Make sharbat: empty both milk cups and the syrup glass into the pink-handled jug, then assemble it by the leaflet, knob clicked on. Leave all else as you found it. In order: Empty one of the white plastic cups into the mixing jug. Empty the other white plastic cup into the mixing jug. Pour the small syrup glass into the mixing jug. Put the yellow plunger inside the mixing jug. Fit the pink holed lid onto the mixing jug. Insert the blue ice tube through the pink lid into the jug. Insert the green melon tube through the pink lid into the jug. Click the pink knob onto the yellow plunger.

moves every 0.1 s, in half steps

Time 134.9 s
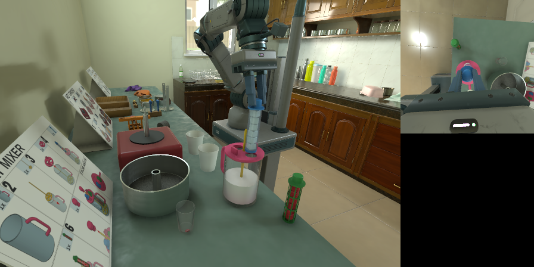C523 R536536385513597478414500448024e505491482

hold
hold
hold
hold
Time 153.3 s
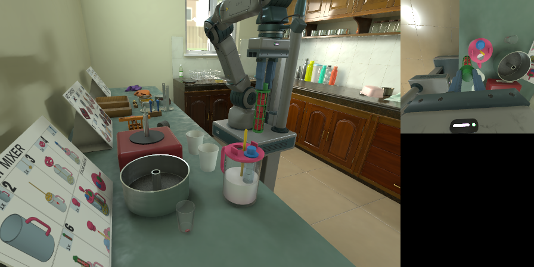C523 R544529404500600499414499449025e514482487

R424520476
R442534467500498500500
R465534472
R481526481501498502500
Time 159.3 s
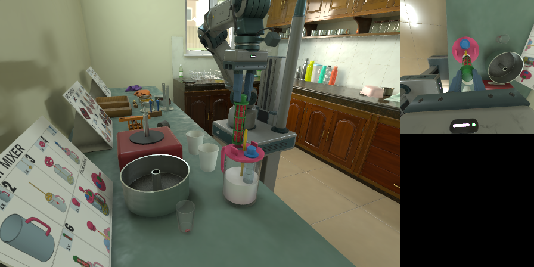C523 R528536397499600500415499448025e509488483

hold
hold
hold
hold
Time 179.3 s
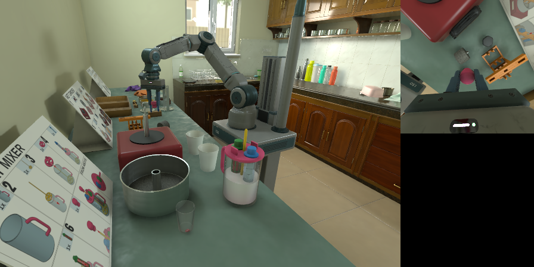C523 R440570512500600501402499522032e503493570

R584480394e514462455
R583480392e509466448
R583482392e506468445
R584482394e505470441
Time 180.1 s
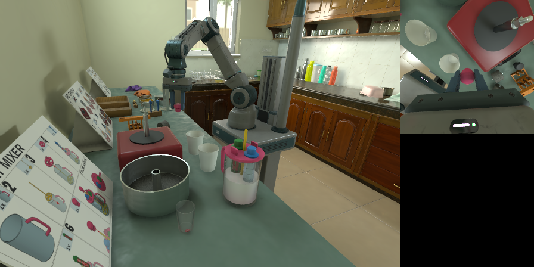C523 R475562468500600500403500523032e506480545

R579478394e502484421
R577476394500498500500e501488419
R579476394e501494417
R577476393498498501500e501498413
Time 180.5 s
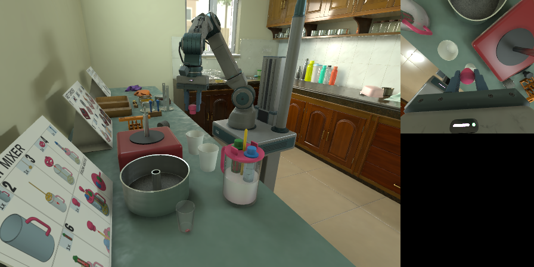C523 R494557444500600501402500522032e507477528

R577476393e501502411
R577476393e499510407
R577476393497498499500e499516405
R577476393e501522400
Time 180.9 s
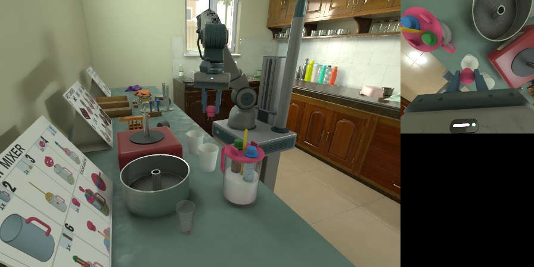C523 R510552421500600500402500521032e507479508

R577476394e506526396
R576480395500498500500e514532394
R568484404e519532402
R558490418e521530416
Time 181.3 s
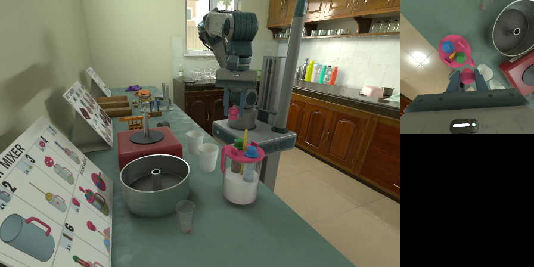C523 R526548400500600501402500520032e509486486

R542494443e517524441
R526498465
R511498483
R504498494
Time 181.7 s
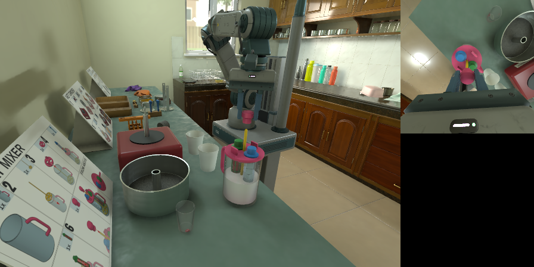C523 R532547391500600501402500520032e512489477

hold
hold
hold
hold
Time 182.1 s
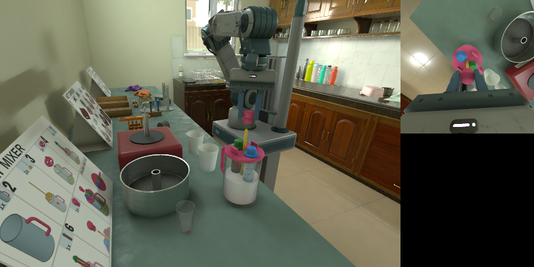C523 R532547391500600500402500520032e512489477

hold
hold
R499500503
hold
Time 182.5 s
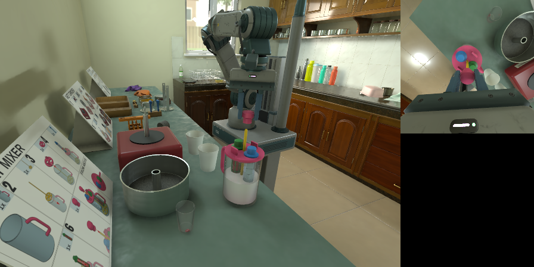C523 R532547391500600500402500520032e512489477

hold
hold
hold
hold
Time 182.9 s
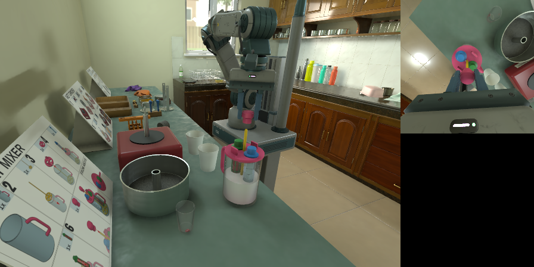C523 R532547391500600500402500520032e512489477

hold
hold
hold
hold
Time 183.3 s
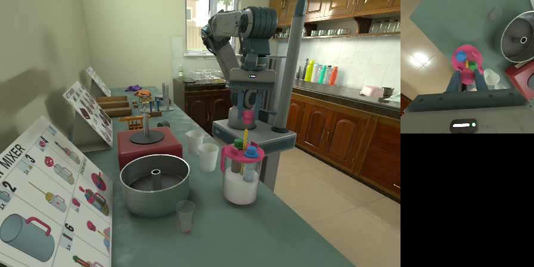C523 R532547391500600500402500520032e512489477

hold
hold
hold
hold
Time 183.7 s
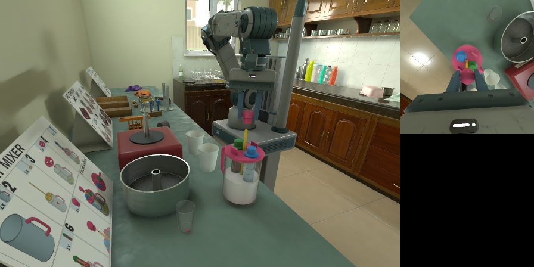C523 R532547391500600500402500520032e512489477

hold
hold
hold
hold
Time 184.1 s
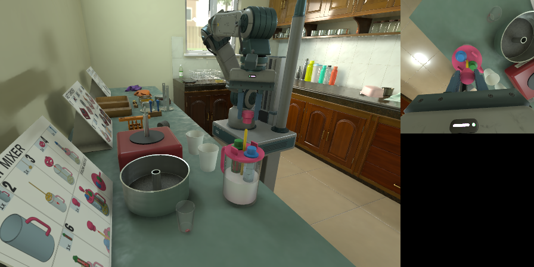C523 R532547391500600500402500520032e512489477

hold
hold
hold
hold
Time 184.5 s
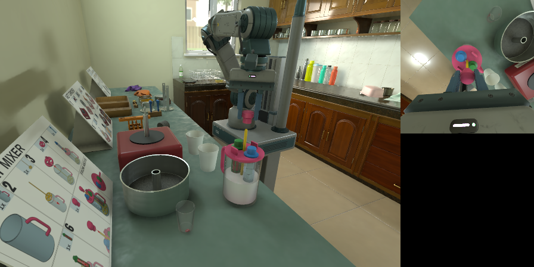C523 R532547391500600500402500520032e512489477

hold
hold
hold
hold
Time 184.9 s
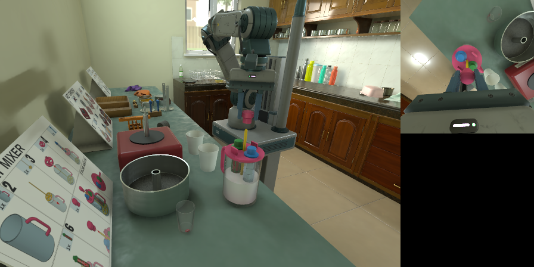C523 R532547391500600500402500520032e512489477

hold
hold
hold
hold
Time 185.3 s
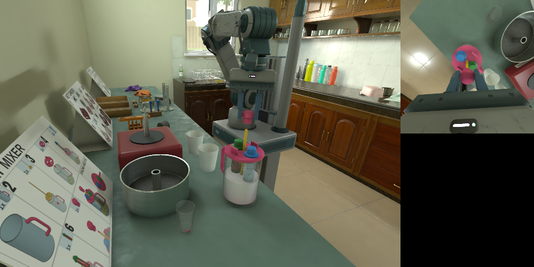C523 R532547391500600500402500520032e512489477

hold
hold
hold
hold
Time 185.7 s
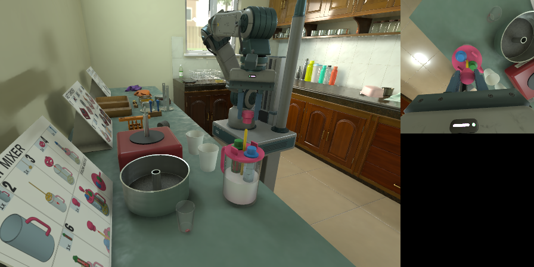C523 R532547391500600500402500520032e512489477

hold
hold
hold
hold
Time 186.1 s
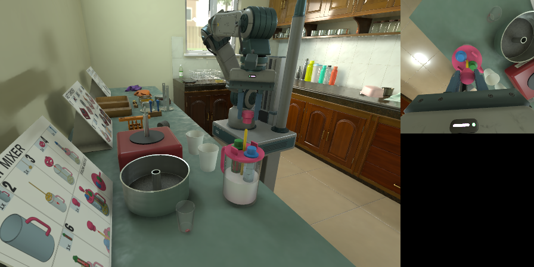C523 R532547391500600500402500520032e512489477

hold
hold
hold
hold
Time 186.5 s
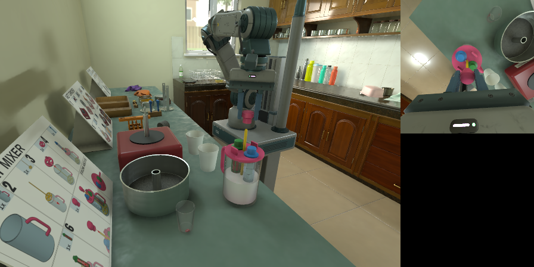C523 R532547391500600500402500520032e512489477

hold
hold
hold
hold
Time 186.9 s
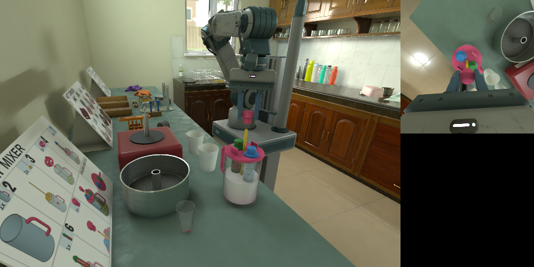C523 R532547391500600500402500520032e512489477

hold
hold
hold
hold
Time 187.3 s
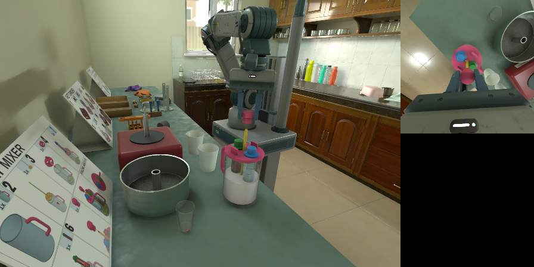C523 R532547391500600500402500520032e512489477

hold
hold
hold
hold
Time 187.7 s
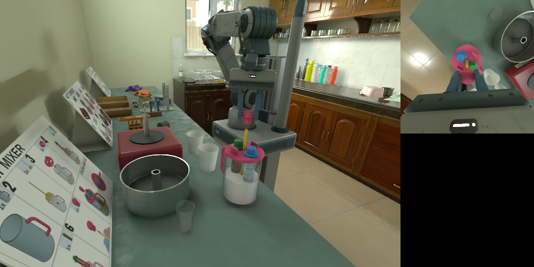C523 R532547391500600500402500520032e512489477

hold
hold
hold
R500500500
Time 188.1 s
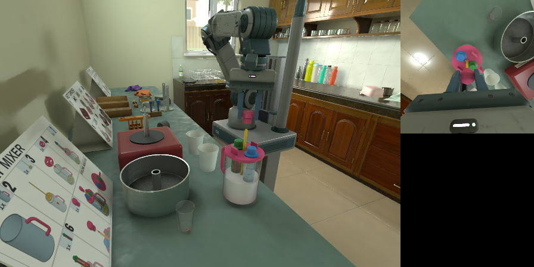C523 R532547391500600500402500520032e512489477

R500504500
R500508500
R500512500
R500516500
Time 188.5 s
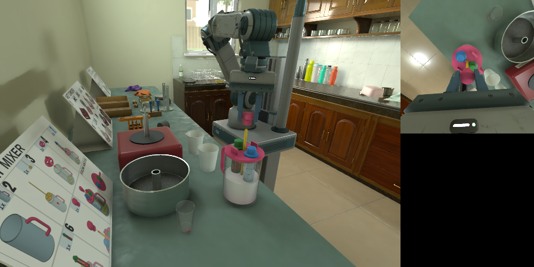C523 R532549391500600501402500520032e512489477

R500518500
R500518500
R500516500
R500516500
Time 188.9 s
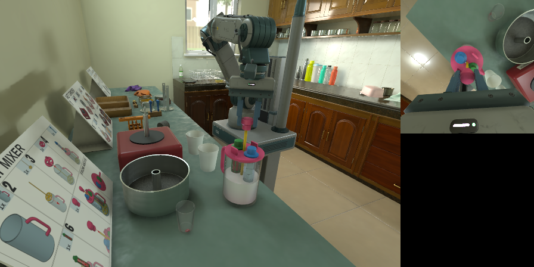C523 R532553391500600501402500520032e511490476

R500516500
R500516500
R500512500
R500508500
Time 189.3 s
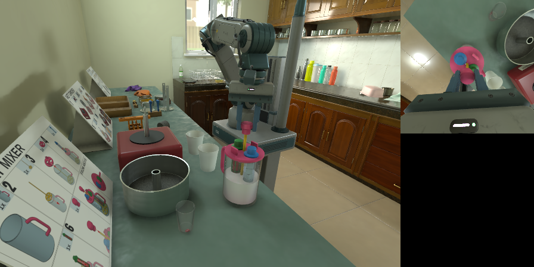C523 R532555391500600500402500520032e511491476

hold
hold
hold
hold
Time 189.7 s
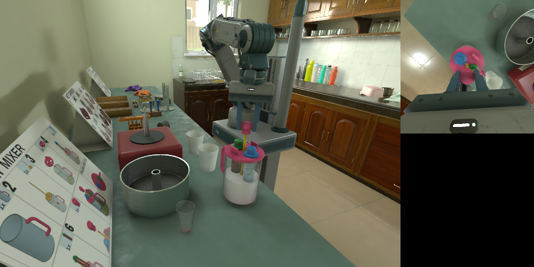C523 R532555391500600500402500520032e511491476

R500512500
R500516500
R500522500
R500526500
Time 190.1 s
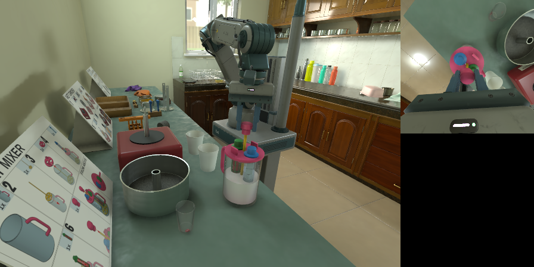C523 R532556391500600500402500520032e511491476

R500528500
hold
hold
hold
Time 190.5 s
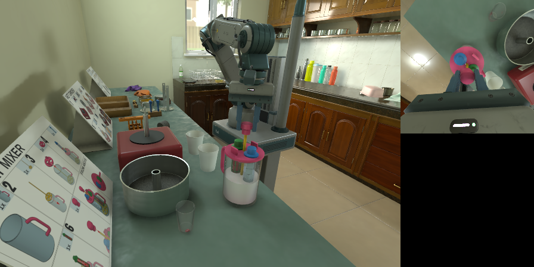C523 R532556391500600500402500520032e511491476

hold
hold
R500520500
R500512500
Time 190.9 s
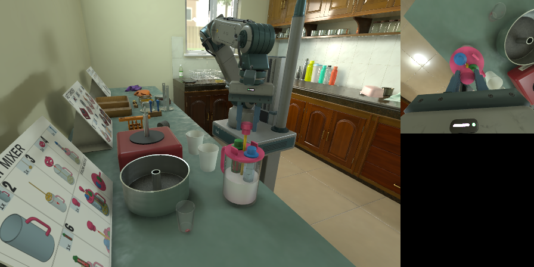C523 R532556391500600500402500520032e511491476

R500504500
R500496500
R500488500
R500484500e496502499
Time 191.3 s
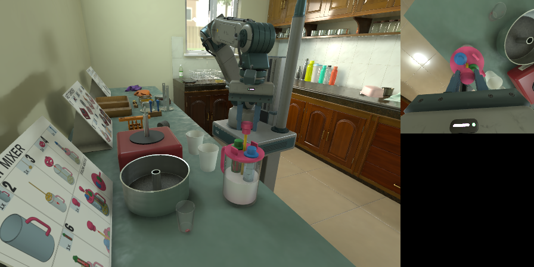C523 R532555391500600500402500520032e512490476

Re495504498
R500502500
R500510500
R501514502
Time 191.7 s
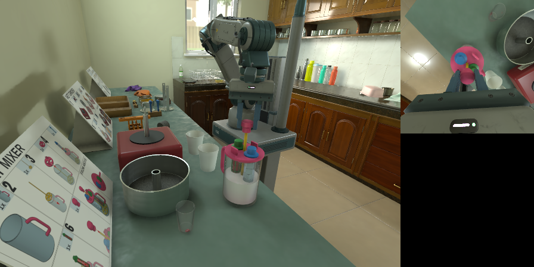C523 R532554391500600500402500520032e511491476

R500512500
R500508500
R500508500
hold
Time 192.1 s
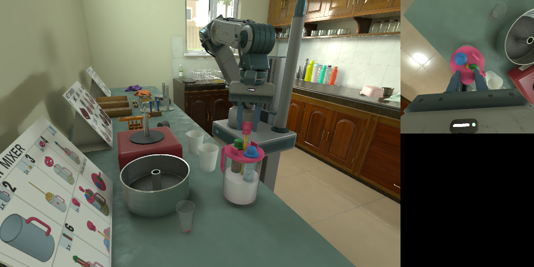C523 R532556391500600500402500520032e511491476

hold
hold
hold
hold
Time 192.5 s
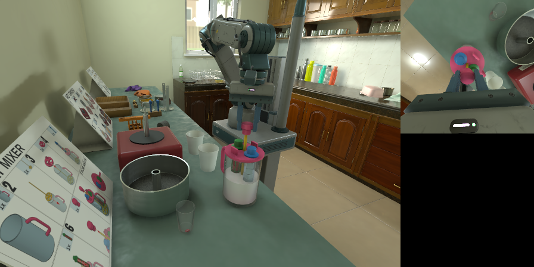C523 R532556391500600500402500520032e511491476

hold
hold
hold
hold
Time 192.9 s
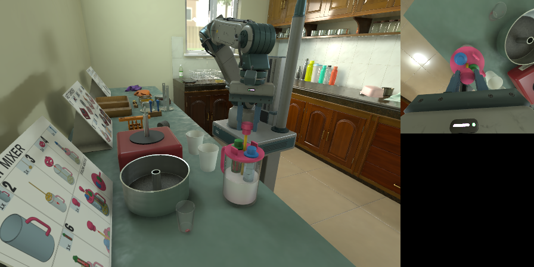C523 R532556391500600500402500520032e511491476

hold
hold
hold
hold
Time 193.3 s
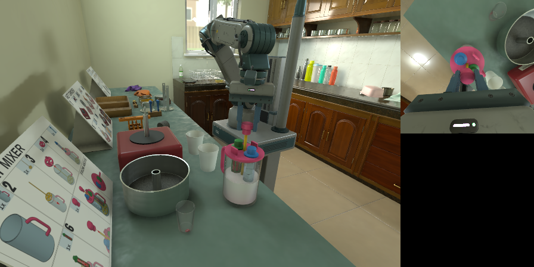C523 R532556391500600500402500520032e511491476

hold
hold
hold
hold
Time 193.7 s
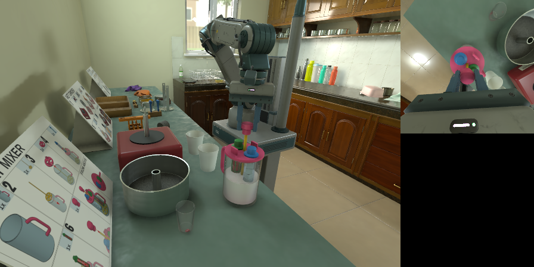C523 R532556391500600500402500520032e511491476

hold
hold
hold
hold
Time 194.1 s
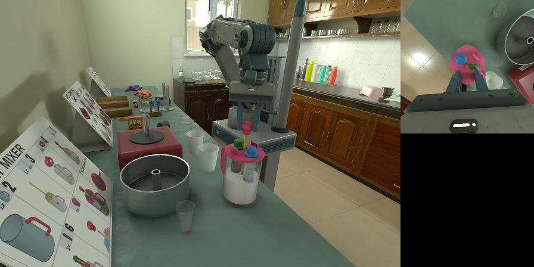C523 R532556391500600500402500520032e511491476

hold
hold
hold
hold
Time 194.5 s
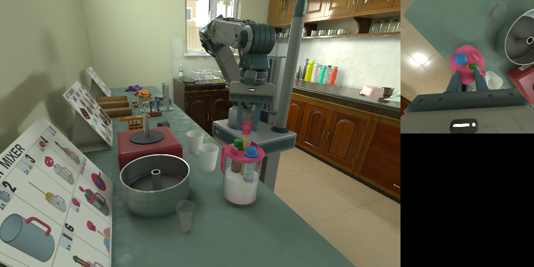C523 R532556391500600500402500520032e511491476

hold
hold
hold
hold
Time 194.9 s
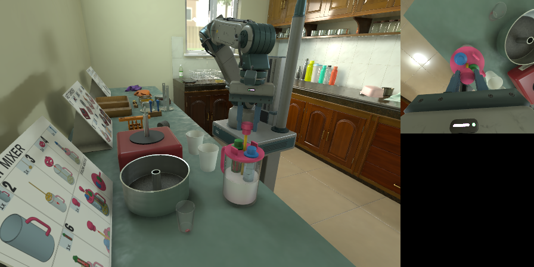C523 R532556391500600500402500520032e511491476

hold
hold
hold
hold
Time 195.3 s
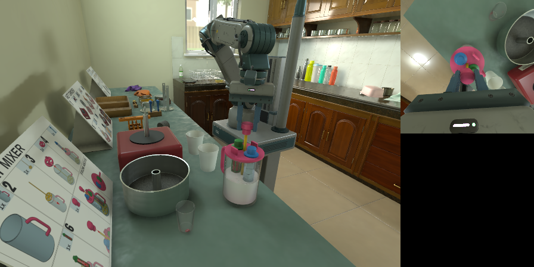C523 R532556391500600500402500520032e511491476

hold
hold
hold
hold
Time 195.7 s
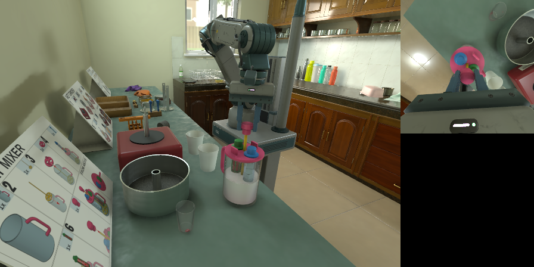C523 R532556391500600500402500520032e511491476

hold
hold
hold
hold
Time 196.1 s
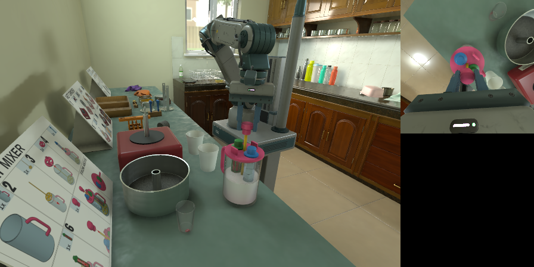C523 R532556391500600500402500520032e511491476

hold
hold
hold
R498508501501500497532
